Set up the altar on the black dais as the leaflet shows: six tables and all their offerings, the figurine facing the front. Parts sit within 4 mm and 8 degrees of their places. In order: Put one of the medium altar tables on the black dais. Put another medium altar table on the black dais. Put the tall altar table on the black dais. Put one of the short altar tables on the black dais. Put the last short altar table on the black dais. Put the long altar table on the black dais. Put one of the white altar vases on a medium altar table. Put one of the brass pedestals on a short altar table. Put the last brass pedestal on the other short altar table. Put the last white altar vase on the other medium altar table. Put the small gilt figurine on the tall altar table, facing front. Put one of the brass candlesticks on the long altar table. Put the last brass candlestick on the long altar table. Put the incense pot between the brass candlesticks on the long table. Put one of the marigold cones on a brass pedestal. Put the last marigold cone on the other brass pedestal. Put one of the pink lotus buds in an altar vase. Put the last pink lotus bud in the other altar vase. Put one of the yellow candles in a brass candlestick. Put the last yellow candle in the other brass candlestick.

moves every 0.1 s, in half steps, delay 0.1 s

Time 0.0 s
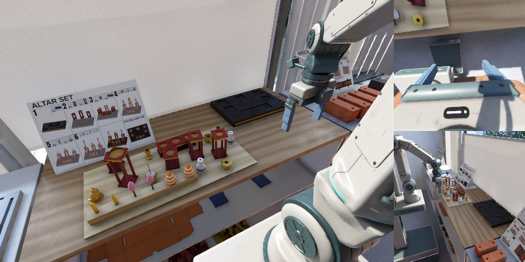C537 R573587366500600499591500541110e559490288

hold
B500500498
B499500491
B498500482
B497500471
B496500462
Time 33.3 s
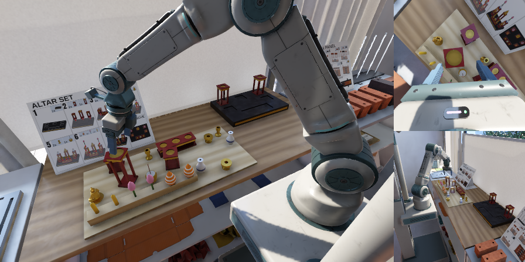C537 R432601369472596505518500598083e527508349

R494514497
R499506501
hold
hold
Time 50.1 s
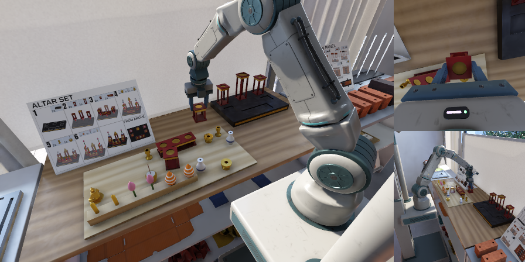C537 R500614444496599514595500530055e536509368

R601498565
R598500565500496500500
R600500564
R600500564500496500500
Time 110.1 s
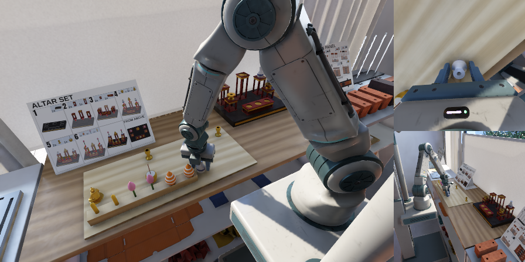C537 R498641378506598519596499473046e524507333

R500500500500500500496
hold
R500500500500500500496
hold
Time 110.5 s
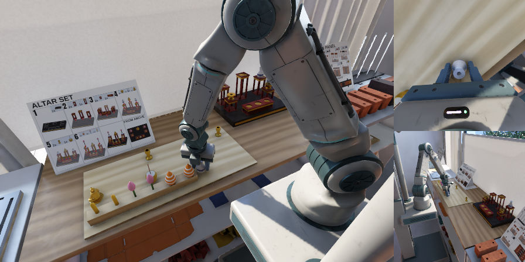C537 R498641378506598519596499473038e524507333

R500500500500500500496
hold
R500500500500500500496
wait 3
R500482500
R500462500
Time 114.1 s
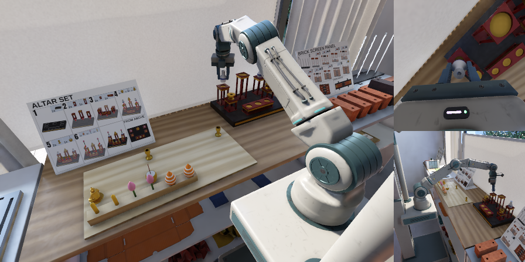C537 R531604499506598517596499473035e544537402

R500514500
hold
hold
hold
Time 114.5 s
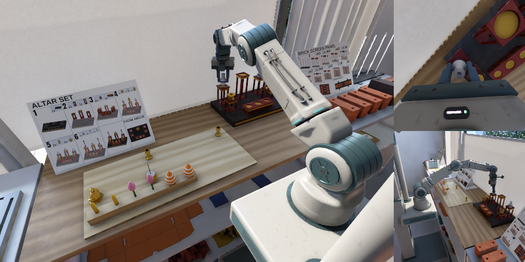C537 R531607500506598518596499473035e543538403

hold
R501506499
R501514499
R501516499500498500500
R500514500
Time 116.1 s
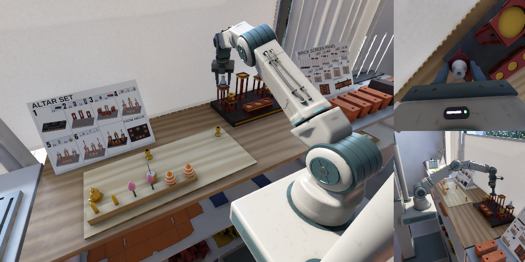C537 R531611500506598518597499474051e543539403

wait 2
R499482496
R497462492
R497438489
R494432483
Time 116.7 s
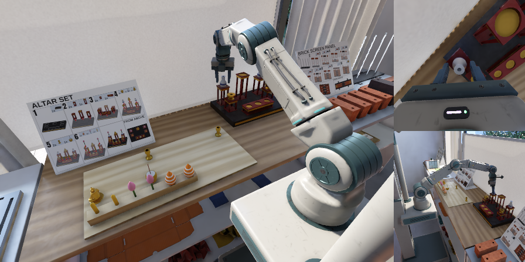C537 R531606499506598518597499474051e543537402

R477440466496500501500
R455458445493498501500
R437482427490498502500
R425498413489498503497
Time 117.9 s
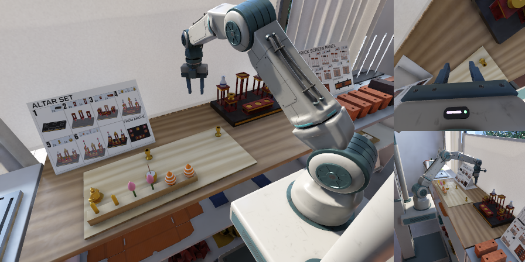C537 R493602453501600498598499479045e530520379

R421518409487498504500
R421518409486498503500
R420518408486496503500
R420520408486496503500
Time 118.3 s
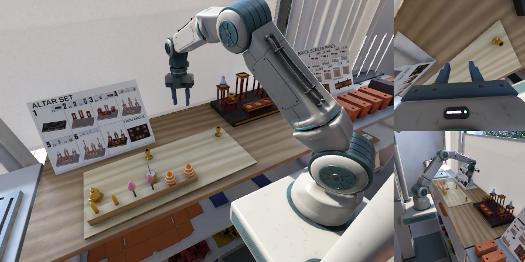C537 R477605435499599489598499481045e525519372

R421518406487496502500
R421516406487496502497
R420516408486496503500
R421518409486498503500
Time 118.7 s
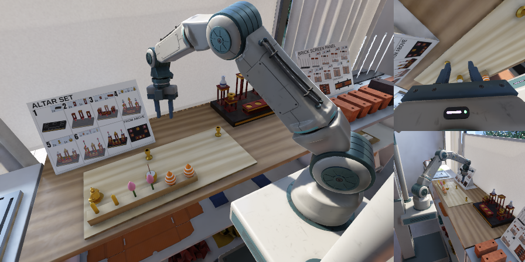C537 R460609416498598480599499484042e520521367

R421518409486498503500e463524475
R421518406487496502500
R423516408487496502500
R423516408486496503497
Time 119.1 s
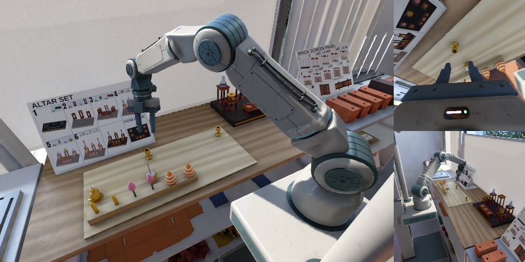C537 R444613397497596471599499486042e512526363

R421516409486498503497
R420518408487498502500
R420518408489498503500
R423518408487496504500
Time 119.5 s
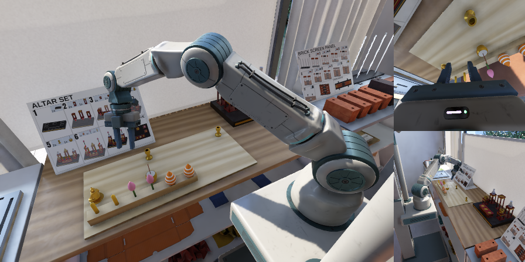C537 R428616379497593463599499488039e504534359

R424518409486496503500
R427520412487498502500
R437524422490498502500
R450524434492498503500
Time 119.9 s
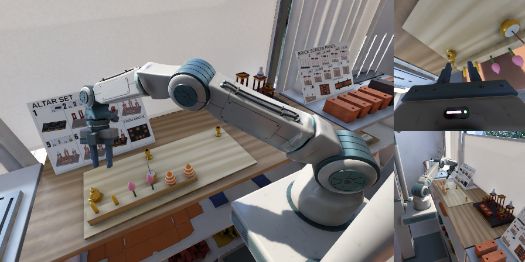C537 R413620361496589455600499490039e496546355

R470524457
R486520478497500500500
R497510492
hold
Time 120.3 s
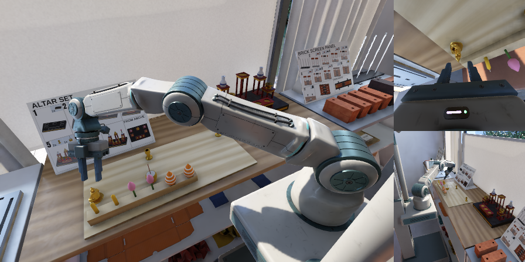C537 R407625353496588452600499491039e491555353

R500500500
hold
hold
hold
R497508494500502500496
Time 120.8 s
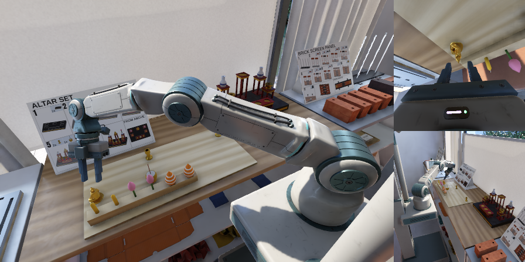C537 R407625353496588452600499491039e491556353

R494520489500504500500
R494532483500504500496
R496534482
R498528484499500501496
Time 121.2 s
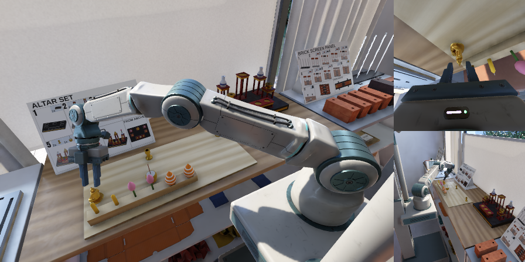C537 R406629350495588452599499489031e491557352

R500518489
R501508496500500500496
hold
R500500500500500500496
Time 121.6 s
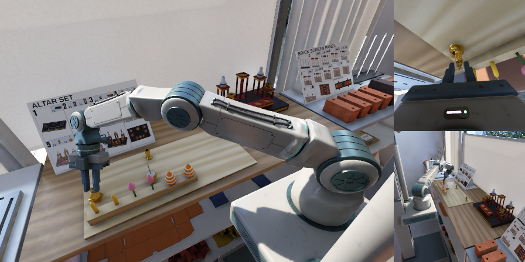C537 R406633348495588452599500489023e490557351

hold
R500500500500500500496
hold
R500500500500500500496
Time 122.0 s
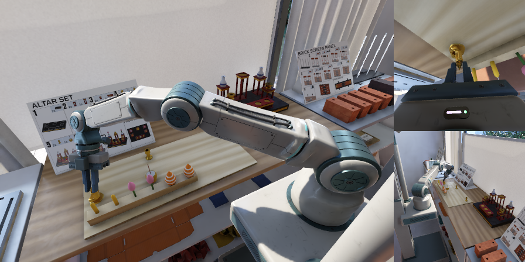C537 R406633348495588452599500489015e490558351

hold
R501500501500500500497
hold
R500500500501500501497
hold
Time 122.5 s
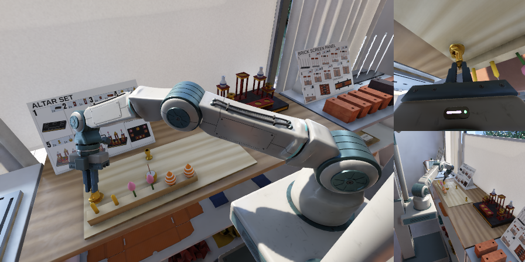C537 R406633348495588452599500489012e490557351

hold
hold
R500482500
R501464501
R511442511500496500500
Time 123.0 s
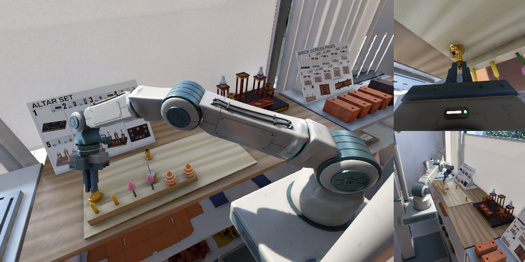C537 R406632348495588452599500489012e490557351

R524432524500490500500
R546436548500482500500
R563444564500474500500
R576456577500470500500
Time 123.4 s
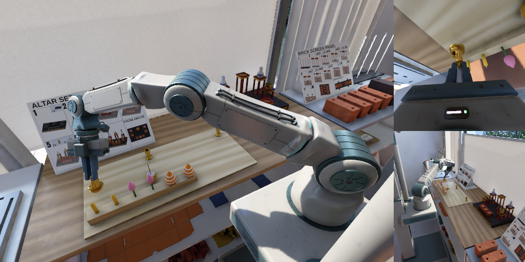C537 R410620353498588452600500496012e493550353

R577460578500468500500
R580464578499466499500
R580466581499466499500
R579468582500466500500e524478527
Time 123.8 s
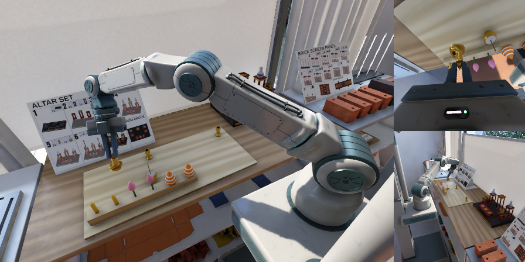C537 R426612368508588452598500517012e500542360

R580466581501468499500
R579466580501468499500
R579466582500466500500
R579468582500466500500
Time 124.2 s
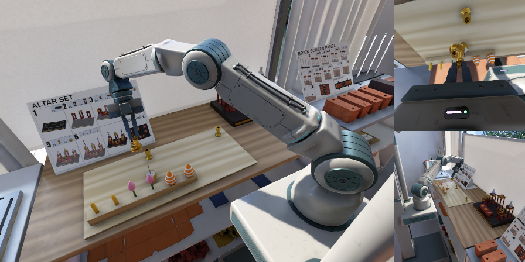C537 R442605385519588456592500539012e505537366

R579466580500466497500
R579470580500468497500
R576472580500468500500
R566482570500472500500
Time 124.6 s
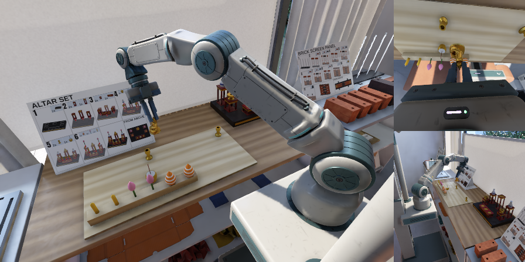C537 R458598401529587461580500559012e511534372

R554492556500478500500
R532508534501486499500
R516514515
R503514503
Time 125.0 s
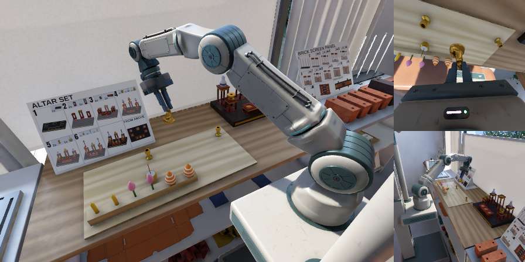C537 R469596413534587465570501571012e515533376

R500506500
hold
hold
hold
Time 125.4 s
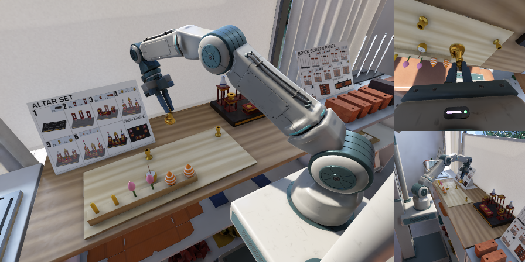C537 R469598413535587466570500572012e514533376

R500500500
hold
Re497494500
R500500500e496486501
Re494478503
R500502500e494474503
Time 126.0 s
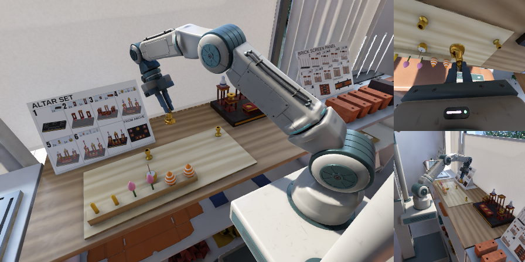C537 R469598413535587466570500572012e514532376

Re493470504
Re493470504
Re493470504
Re493472504
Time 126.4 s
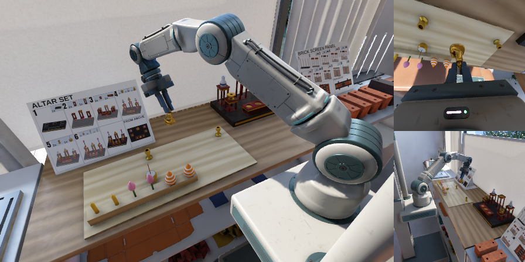C537 R469598413535587466570500572012e513526376

Re493472504
Re494476506
R500498500e496480504
Re496486504
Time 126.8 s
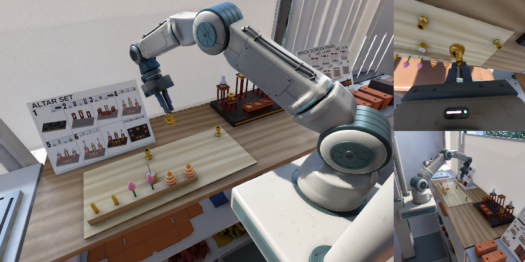C537 R469598413535587466570500572012e512521377

hold
hold
hold
hold
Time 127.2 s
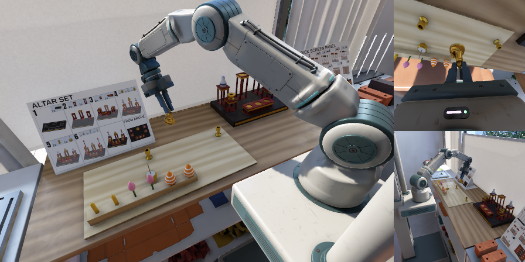C537 R469599413535587466570500572012e511519378

hold
hold
R509486508500496500500
R519474521500492500500
R540468542500484500500
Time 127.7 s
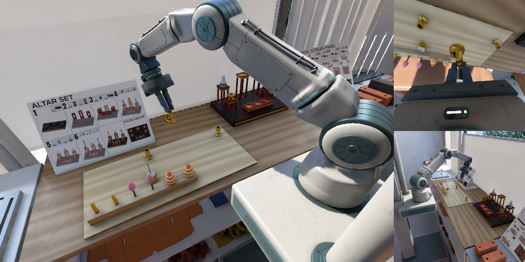C537 R470597414536587467568500573012e512519378

R557472559500476500500
R572476576500470500500
R580478584500466500500
R585482588500464500500
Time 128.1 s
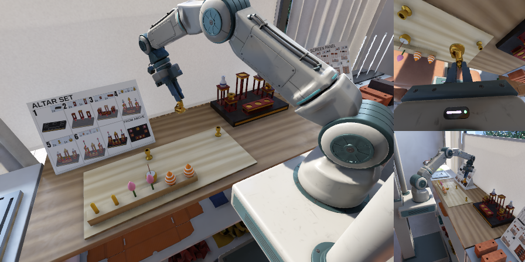C537 R482591427540587473555501584012e516516381

R583484590500464500500
R583484590500466500500
R583486590501466499500
R583486590501464499500
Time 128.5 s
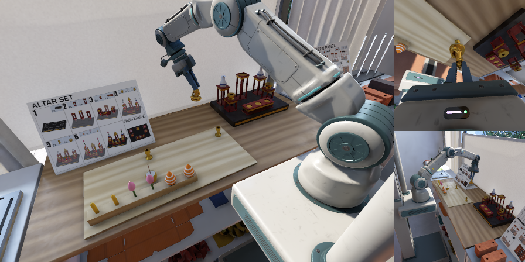C537 R499588445545587483533501594012e523514386

R582486588500464500500
R582486588500464500500
R582486588500464500500
R582484588501464499500
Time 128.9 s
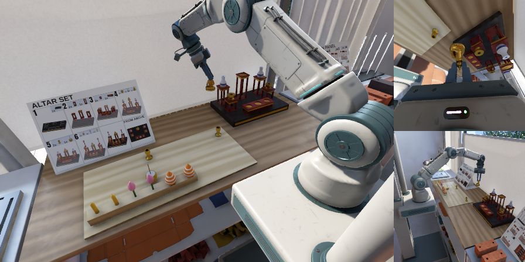C537 R515586462548587495508502600012e530513392

R580484590500464500500
R582486588500464500500
R582486588500464500500
R580486590503466500500
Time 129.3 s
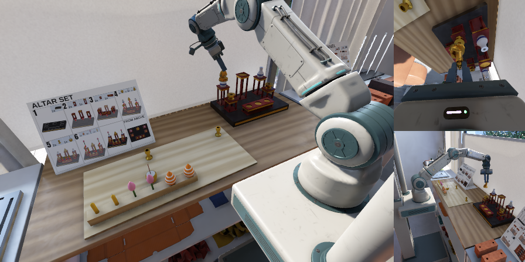C537 R532583481548588506483502599012e539513397

R580488590503466500500
R579490588500464500500
R577492590500464500500
R573498585500466500500
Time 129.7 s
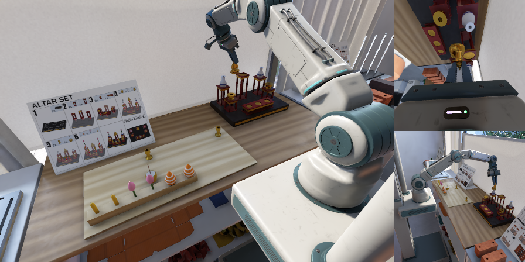C537 R548581498544588518460502591012e548516404

R565506580501470499500
R545520557501480499500
R523532534500488500500
R506534514
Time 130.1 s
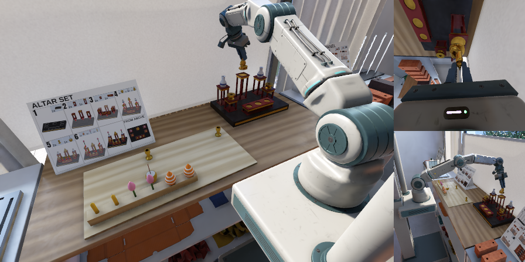C537 R560584512541588525444502583012e556525411

R501526504
R500514500503500500500
hold
hold
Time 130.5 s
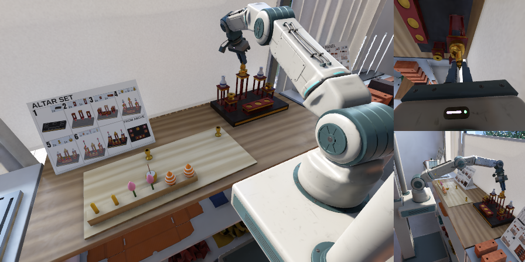C537 R560588514540588527443501582012e556528413

hold
R500500500
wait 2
R501508499
R501516499
R501518499
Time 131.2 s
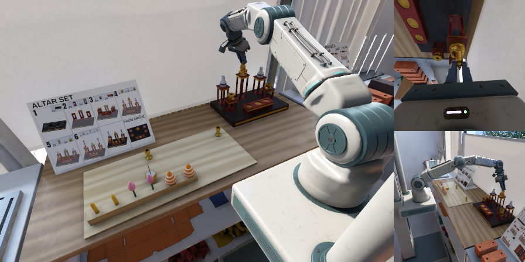C537 R560589513540588527443501582012e556527412

R500514500
R499510499
R499508499
hold
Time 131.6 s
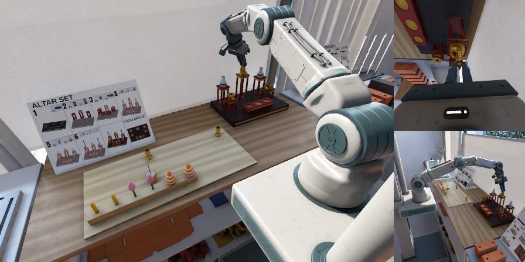C537 R560592513540588527443501582012e556528413

hold
R500500500
R500500500500500500514
hold
hold
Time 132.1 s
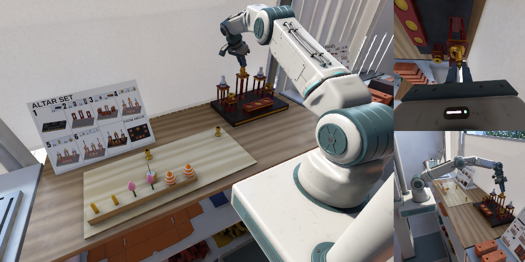C537 R560592513540588527443501582023e556527412

R500498500
hold
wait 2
R493484496
R484470487499502501500
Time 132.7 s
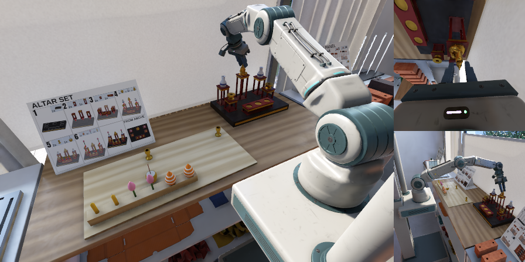C537 R560592513540588527443501582026e556527412

R473460471497506503500
R465468452496512504504
R460492427494522509500
R456522407493532513505
